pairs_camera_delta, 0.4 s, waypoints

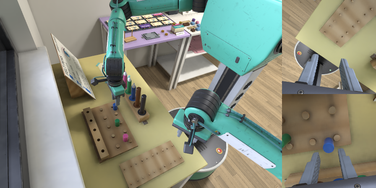R -126 32 866, -8 69 72, -46 -67 59, 34. L 160 151 608, 2 57 82, -84 -43 32, 40. Base. Camera 733, 8 -69 -72

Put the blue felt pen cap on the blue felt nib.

R: position x=-6 y=+15 z=+13 rotation rx=+0.8 ry=-6.5 rz=-7.0 | L: position x=+0 y=+0 z=+0 | base forward=+0 left=+0 turn_left=+0.0
